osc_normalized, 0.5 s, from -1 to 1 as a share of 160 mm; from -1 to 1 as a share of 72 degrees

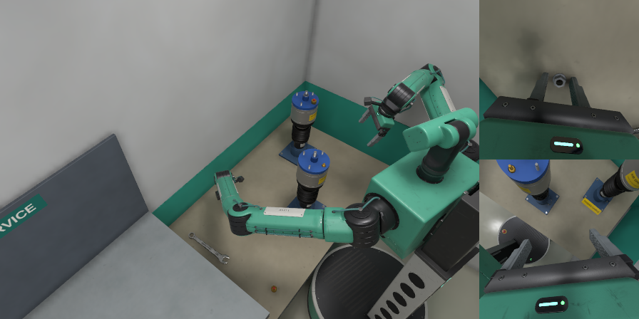R 363 -92 1099, 26 23 -94, 87 -49 12, 110. L 671 411 632, -1 0 -100, -98 22 1, 40. Base. Camera -193 844 2091, 56 -34 -76, -55 -83 -4

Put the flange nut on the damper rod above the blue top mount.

[-0.001, 0.004, 0.000, 0.000, 0.000, 0.000, -1.00, -0.001, -0.003, 0.026, -0.001, 0.001, -0.001, 0.87, 0.000, 0.000, 0.000]
